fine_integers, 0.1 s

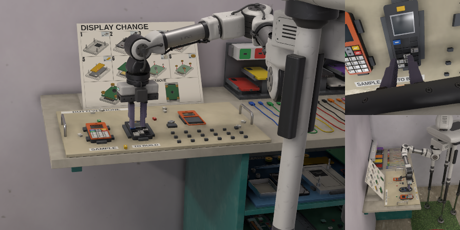R 682 111 52, 0 0 -100, -39 -92 0, 21. Base. Camera -525 1120 633, 68 -65 -33, -68 -73 3
68209,11087,5232,30775,-6247,22,2113,0,0,0

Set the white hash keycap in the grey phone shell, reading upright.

70316,7373,5987,31380,-1273,29,2113,0,-3,-1
